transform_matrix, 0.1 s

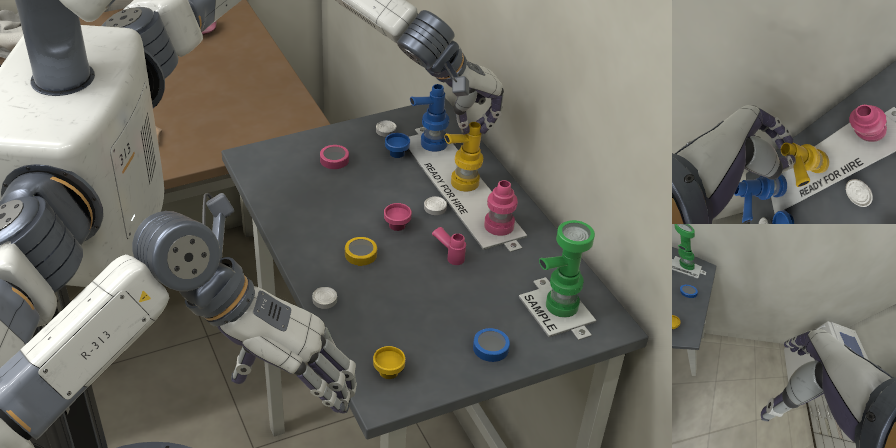R 400 -330 319, 0 0 -100, 100 0 0, 96, tips 15 -12 123, 21 106 124, 4 106 125, -13 107 122, -28 104 102. L 587 435 135, -3 7 -100, -89 -46 0, 14, tips 14 -29 124, 23 -58 125, 6 -58 124, -10 -43 56, -22 -42 51. Base. Camera 561 -1046 1186, -11 74 -66, 99 14 -1
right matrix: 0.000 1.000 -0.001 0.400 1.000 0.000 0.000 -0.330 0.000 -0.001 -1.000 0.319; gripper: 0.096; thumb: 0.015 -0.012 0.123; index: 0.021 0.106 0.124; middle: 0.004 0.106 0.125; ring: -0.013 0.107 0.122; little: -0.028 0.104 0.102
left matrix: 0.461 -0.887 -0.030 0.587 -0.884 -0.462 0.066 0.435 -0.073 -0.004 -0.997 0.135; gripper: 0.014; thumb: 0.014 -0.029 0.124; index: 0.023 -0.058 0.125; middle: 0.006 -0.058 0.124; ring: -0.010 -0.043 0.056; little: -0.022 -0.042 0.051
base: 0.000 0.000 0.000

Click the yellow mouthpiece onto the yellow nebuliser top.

right matrix: 0.000 1.000 0.000 0.400 1.000 0.000 0.000 -0.330 0.000 0.000 -1.000 0.319
left matrix: 0.462 -0.886 -0.035 0.585 -0.884 -0.463 0.067 0.435 -0.075 0.000 -0.997 0.130; gripper: 0.000; thumb: 0.016 -0.044 0.120; index: 0.023 -0.053 0.123; middle: 0.006 -0.052 0.122; ring: -0.011 -0.043 0.055; little: -0.022 -0.041 0.051
